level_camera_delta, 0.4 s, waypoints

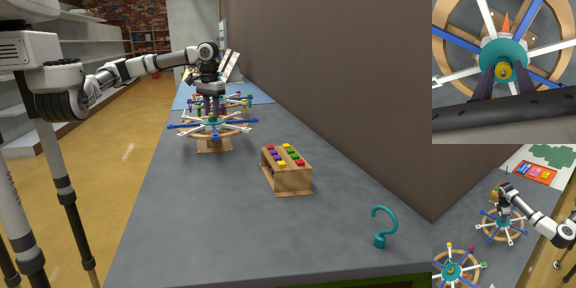R -32 265 1009, 0 100 1, -70 -1 72, 36. Base. Camera 402, -2 36 93, 100 6 0

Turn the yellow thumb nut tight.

R500499500500390500500 B500500500
